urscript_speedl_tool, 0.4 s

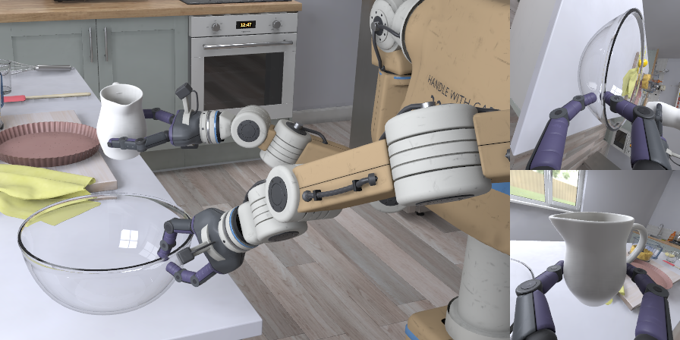R -224 441 1270, -99 10 13, 12 -17 98, 84, tips 0 -51 146, 0 50 147. L -105 540 955, -63 61 48, -49 -79 37, 7, tips 0 19 145, 0 -4 145. Camera 1540, 1 37 93, 100 -3 0

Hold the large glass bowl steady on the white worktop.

speedl(in_tool([0.088, -0.135, -0.003, -0.25, 0.20, -0.52]), a=5) # right
rq_move(115) # right
set_thumb([0.000, 0.000, 0.000]) # right
set_index([0.000, 0.000, 0.000]) # right
speedl(in_tool([0.000, 0.000, 0.000, 0.00, 0.00, 0.00]), a=5) # left
rq_move(255) # left
set_thumb([0.000, 0.000, 0.000]) # left
set_index([0.000, 0.000, 0.000]) # left
